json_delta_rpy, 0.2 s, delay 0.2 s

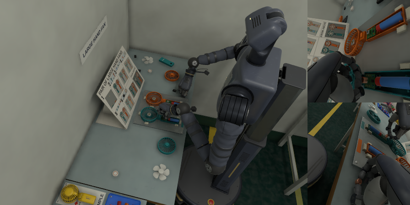R 333 -202 -3, 0 6 -100, 0 100 6, 5, tips 18 32 106, 18 62 107, 6 43 74, -10 40 66, -21 39 59. L 395 58 38, 28 21 -94, -70 71 -5, 0, tips 17 -41 105, 21 -50 107, 7 -43 68, -9 -40 61, -21 -39 55. Base. Camera 159 880 1169, 22 -61 -76, -91 -40 6

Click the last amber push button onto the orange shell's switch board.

{"right": {"grip": 0.02, "thumb": {"thumb_x": 0.0, "thumb_y": -0.2, "thumb_z": -0.8}, "index": {"index_x": -0.2, "index_y": 0.3, "index_z": -0.7}}, "left": {"position": {"x": 1.2, "y": 6.3, "z": 19.0}, "thumb": {"thumb_x": -1.2, "thumb_y": 6.7, "thumb_z": 4.6}, "index": {"index_x": -1.3, "index_y": -5.7, "index_z": 3.9}, "middle": {"middle_x": 0.0, "middle_y": 0.0, "middle_z": -1.9}, "ring": {"ring_x": -0.9, "ring_y": -0.9, "ring_z": -1.6}, "little": {"little_x": -0.3, "little_y": -1.2, "little_z": -0.7}}}
